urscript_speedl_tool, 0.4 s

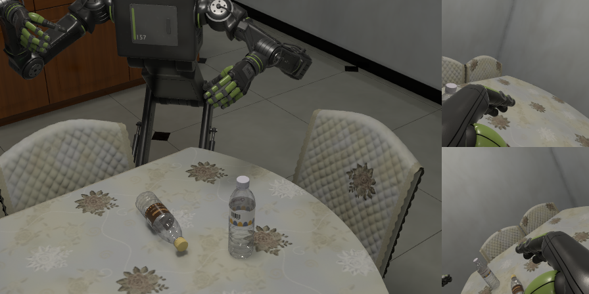R -453 650 1617, 92 35 -17, -14 -12 -98, 96, tips 15 -12 123, 21 106 124, 4 106 125, -13 107 122, -28 104 102. L -29 760 1498, -85 49 -18, -7 23 97, 96, tips 15 12 123, 21 -106 124, 4 -106 125, -13 -107 122, -28 -104 102. Camera 1079, 0 53 85, 100 -1 0

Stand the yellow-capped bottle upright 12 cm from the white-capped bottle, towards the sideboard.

speedl(in_tool([0.000, 0.000, -0.001, 0.00, 0.00, 0.00]), a=5) # right
rq_move(0) # right
set_thumb([0.000, 0.000, 0.000]) # right
set_index([0.000, 0.000, 0.000]) # right
set_middle([0.000, 0.000, 0.000]) # right
set_ring([0.000, 0.000, 0.000]) # right
set_little([0.000, 0.000, 0.000]) # right
speedl(in_tool([-0.088, -0.068, 0.202, -0.17, -0.40, 0.56]), a=5) # left
rq_move(0) # left
set_thumb([0.000, 0.000, 0.000]) # left
set_index([0.000, 0.000, 0.000]) # left
set_middle([0.000, 0.000, 0.000]) # left
set_ring([0.000, 0.000, 0.000]) # left
set_little([0.000, 0.000, 0.000]) # left
